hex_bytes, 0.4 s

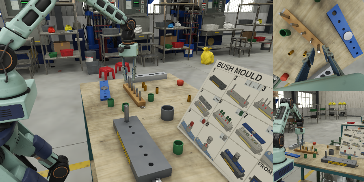R -43 339 1044, 1 100 1, -98 0 20, 33. Base. Camera 431, 0 38 93, 100 1 0

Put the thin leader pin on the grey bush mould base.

7FB7F98137FE80281DF48800800800
